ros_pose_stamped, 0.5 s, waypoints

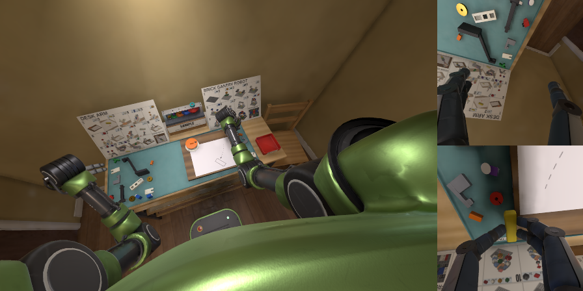R 610 -292 72, 13 1 -99, 4 100 2, 14, tips 0 -14 144, 12 17 146, -12 16 146. L 482 467 266, 43 12 -89, -25 97 1, 126, tips 0 75 145, 12 -74 147, -12 -74 147. Base. Camera 98 -22 891, 47 -16 -87, -33 -94 0
right_pose: {position: {x: 0.6100, y: -0.2925, z: 0.0718}, orientation: {x: 0.022, y: 0.998, z: 0.008, w: 0.065}}
right_gripper: {position: 0.0137}
right_thumb: {thumb_x: 0.0000, thumb_y: -0.0141, thumb_z: 0.1442}
right_index: {index_x: 0.0115, index_y: 0.0170, index_z: 0.1462}
right_middle: {middle_x: -0.0115, middle_y: 0.0164, middle_z: 0.1462}
left_pose: {position: {x: 0.4818, y: 0.4672, z: 0.2663}, orientation: {x: -0.122, y: 0.965, z: 0.033, w: 0.229}}
left_gripper: {position: 0.1261}
left_thumb: {thumb_x: 0.0000, thumb_y: 0.0752, thumb_z: 0.1454}
left_index: {index_x: 0.0115, index_y: -0.0741, index_z: 0.1465}
left_middle: {middle_x: -0.0115, middle_y: -0.0741, middle_z: 0.1465}
base: {forward: 0.0000, left: 0.0000, turn_left: 0.000}

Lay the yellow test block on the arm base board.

right_pose: {position: {x: 0.4734, y: -0.1837, z: 0.0770}, orientation: {x: -0.285, y: 0.956, z: 0.025, w: 0.058}}
right_gripper: {position: 0.0003}
right_thumb: {thumb_x: 0.0000, thumb_y: -0.0008, thumb_z: 0.1384}
right_index: {index_x: 0.0115, index_y: 0.0060, index_z: 0.1419}
right_middle: {middle_x: -0.0115, middle_y: 0.0050, middle_z: 0.1418}
left_pose: {position: {x: 0.4817, y: 0.4673, z: 0.2663}, orientation: {x: -0.122, y: 0.965, z: 0.033, w: 0.229}}
base: {forward: -0.0001, left: -0.0001, turn_left: 0.000}
